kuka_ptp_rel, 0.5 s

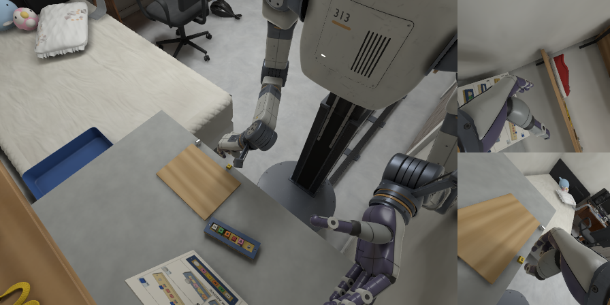R joints -13 7 -29 116 -37 -109 98, 322 -201 847, 0 0 -100, 20 -98 0, 18, tips 15 24 125, 15 70 125, 6 43 74, -10 40 66, -21 39 60. L joints 3 19 -9 142 -7 -57 131, 525 192 1257, 79 -59 14, -61 -75 26, 96, tips 15 12 123, 21 -106 124, 4 -106 125, -13 -107 122, -28 -104 102. Torso joints 838. Base. Camera 652 135 1642, -37 -38 -85, -68 73 -3

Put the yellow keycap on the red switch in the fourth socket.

R: PTP_REL {A1 -0.83, A2 -0.55, A3 1.01, A4 -3.74, A5 0.29, A6 3.32, A7 2.96}
R: GRIP(17.2)
